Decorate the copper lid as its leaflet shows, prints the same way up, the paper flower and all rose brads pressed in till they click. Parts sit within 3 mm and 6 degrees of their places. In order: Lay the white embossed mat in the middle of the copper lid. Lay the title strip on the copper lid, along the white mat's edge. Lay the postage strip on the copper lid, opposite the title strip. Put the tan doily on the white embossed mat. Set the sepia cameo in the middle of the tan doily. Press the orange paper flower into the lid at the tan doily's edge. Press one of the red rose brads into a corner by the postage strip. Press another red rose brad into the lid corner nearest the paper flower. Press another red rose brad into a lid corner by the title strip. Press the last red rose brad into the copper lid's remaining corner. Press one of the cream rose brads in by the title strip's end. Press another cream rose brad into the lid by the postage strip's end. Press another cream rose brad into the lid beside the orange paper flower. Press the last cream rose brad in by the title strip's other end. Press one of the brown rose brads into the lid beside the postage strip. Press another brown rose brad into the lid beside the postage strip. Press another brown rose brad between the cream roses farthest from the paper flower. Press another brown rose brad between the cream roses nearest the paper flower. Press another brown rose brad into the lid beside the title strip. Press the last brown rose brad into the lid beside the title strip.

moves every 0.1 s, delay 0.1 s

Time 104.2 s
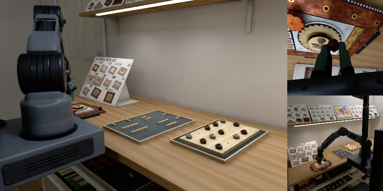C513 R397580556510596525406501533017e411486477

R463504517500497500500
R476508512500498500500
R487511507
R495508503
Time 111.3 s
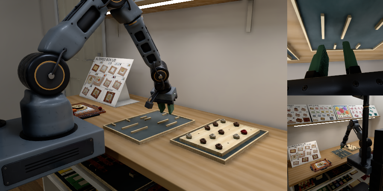C513 R534578491521591536415499552030e477467443

R549502474502503498500
R548501474502502498500
R549501474502502498500
R549501474502503498500
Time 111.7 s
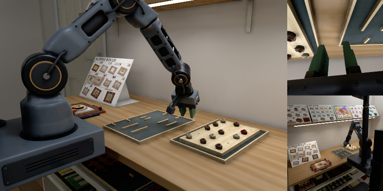C513 R552578481524589538416499554030e487473437

R548502474502503498500
R548502474502503498500
R548502474502503498500
R548501474502503498500
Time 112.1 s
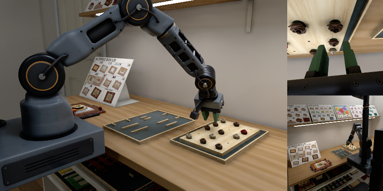C513 R573579471527588540418499558030e497482431

R546501474502502498500
R544501476502502498500
R536502481502502498500
R526501486
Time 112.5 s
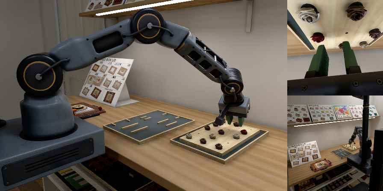C513 R593580460530586542420499560030e504495425

R514500492501501499500
hold
hold
hold
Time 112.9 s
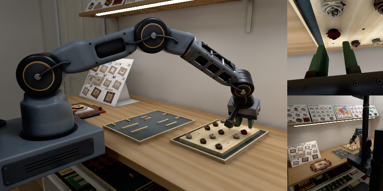C513 R596580459531585542420499561030e506499424

hold
R502506503
R504511506
R504514505
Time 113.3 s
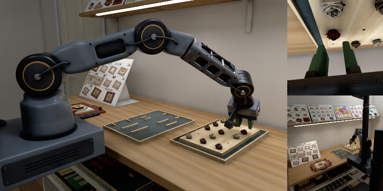C513 R596583460531585542420499561030e507501425

R502511502
R500508500
R500506500
hold
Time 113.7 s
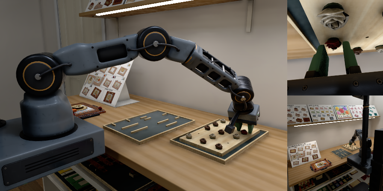C513 R597587460531585542420499561030e507505425

hold
hold
R500500500500500500484
R500500500
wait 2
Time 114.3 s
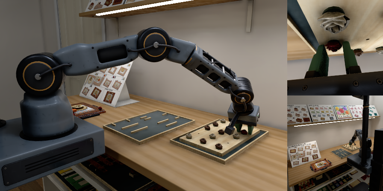C513 R597587460531585542420499561028e507505425

hold
hold
R500494500
R500483500
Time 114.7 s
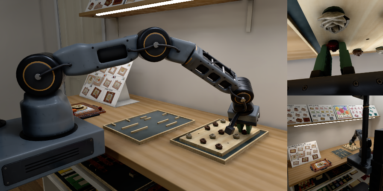C513 R597587460531585542420499561017e507504425

R493478505500500500496
R482481513499498500500
R470488523499496501500
R461494529499495501500
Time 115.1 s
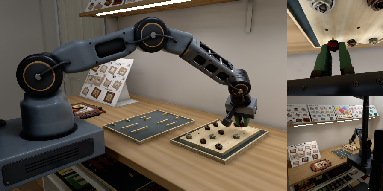C513 R592579464531585542419500559017e503493427

R456497533499495501500
R455498534500495501500
R454499534500495501500
R454499533499494501500
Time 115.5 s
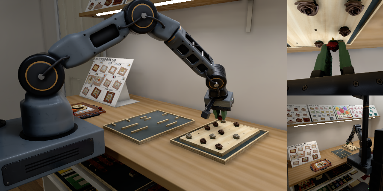C513 R570577480526586544415499552017e495481434

R454498534499494501500
R455498534499495501500
R455498533499495501500
R455498534499494501500
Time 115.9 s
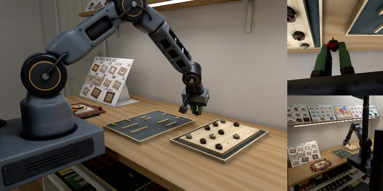C513 R550576494522587544411499546017e486474441

R455498533499494501500
R455499533500495501500
R454499534500495501500
R454499533499494501500
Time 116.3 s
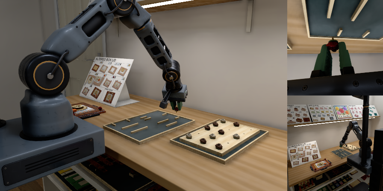C513 R530576508518588545408499538017e477470448

R454498533499494501500
R455499533500495500500
R454499533500495500500
R454499533500495500500
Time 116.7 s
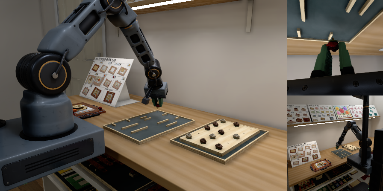C513 R513576520515588545405499532017e468468455

R454499533500494501500
R454500532500494501500
R454500532500495500500
R453500532500495500500
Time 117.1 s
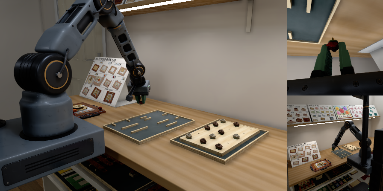C513 R493575534510588546403499524017e459469461

R453501532501495500500
R453502531501495500500
R453502531501495500500
R452501531501495500500
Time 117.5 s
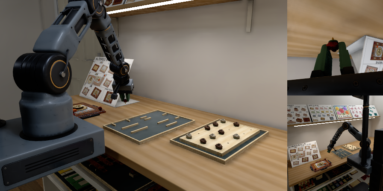C513 R470576549507588547401500516017e449472468

R452502530501496500500
R452502530501496500500
R452502530502495500500
R452502530502495500500
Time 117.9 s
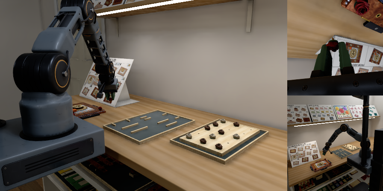C513 R452577560505587548401500510017e440477474

R452502530502495500500
R452503530501495500500
R453503530501495500500
R453502529502495500500
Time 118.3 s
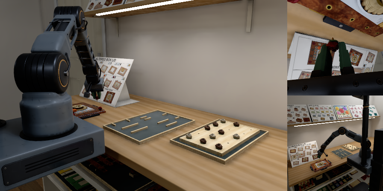C513 R428579574501586550400501502017e430486480

R455502527502496500500
R461503524501496500500
R471507518501497501500
R483511511
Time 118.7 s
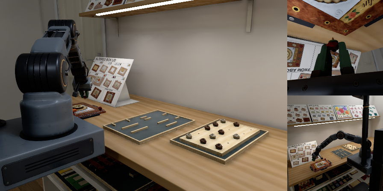C513 R413580584499586552400501497017e423497485

R493510505501499500500
R498504502
R500500500
hold
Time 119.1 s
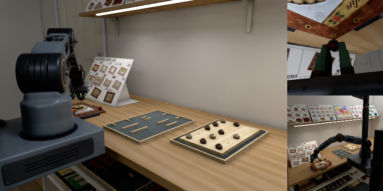C513 R409583586498585552400500495017e422501485

hold
R500503505
R500506509
R500508507
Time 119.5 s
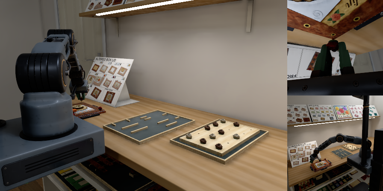C513 R409584588498585552400500495017e422504486

R500507504
R500508501
R500510500
R500507500
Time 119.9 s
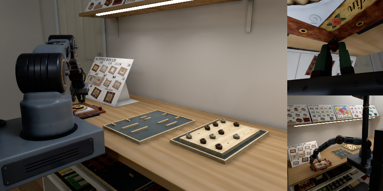C513 R409588589498585552400500495017e421508487

hold
hold
R500503499500500500490
hold
hold
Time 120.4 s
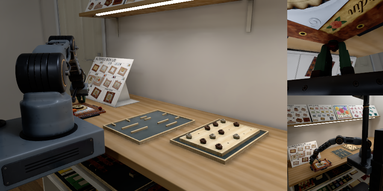C513 R409588589498585553400500495017e421507487

hold
hold
hold
R500508500
R500512501
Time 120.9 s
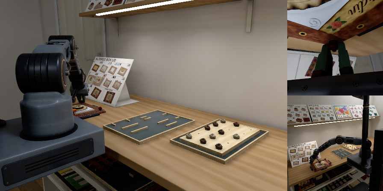C513 R409588589498585553400500495015e421508487

R500513501499500500500
hold
hold
R501506501
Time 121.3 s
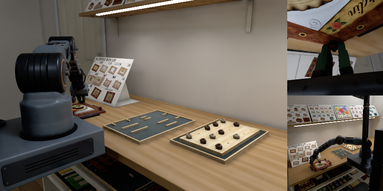C513 R409588589498585553400500495015e421509487

R501502500499500500515
R501500500
hold
hold
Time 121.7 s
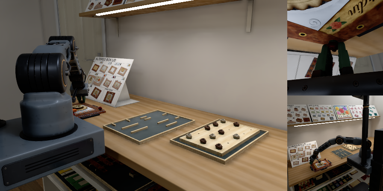C513 R409588589497585552400500495015e422508487

R500500500
hold
R500498500
R500490500
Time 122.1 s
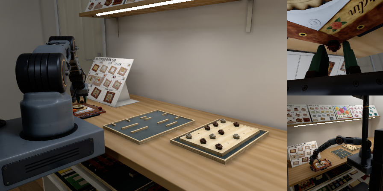C513 R409588589498585552400500495030e422508487

R502482498
R510481489499501500500
R520486479498502500500
R529493469497502500500
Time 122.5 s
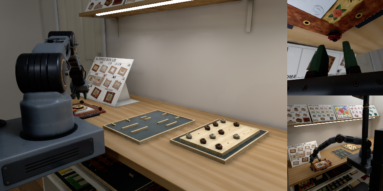C513 R412582586498586551400500496030e424497485

R535498462495503500500
R538501459495503500500
R539501459495503500500
R539502459495503500500
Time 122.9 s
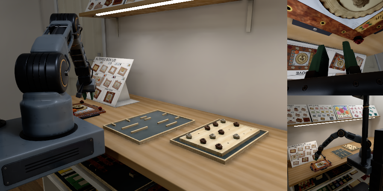C513 R427581570500589546400500500030e431483478

R538501460495503500500
R538501459495503500500
R538501459494503500500
R539502459494503500500
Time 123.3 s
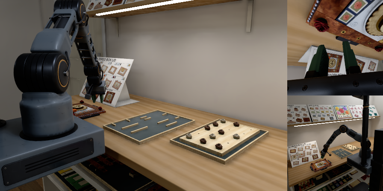C513 R446581550502592539400500505030e439474472

R539502460495503500500
R538501459495503500500
R538501459495503501500
R538501459495503501500
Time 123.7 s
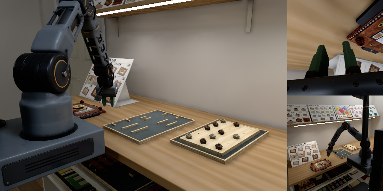C513 R460581535503594533400500509030e447468465

R539501459495503500500
R539501459495503500500
R538502459495503501500
R538501460495503501500
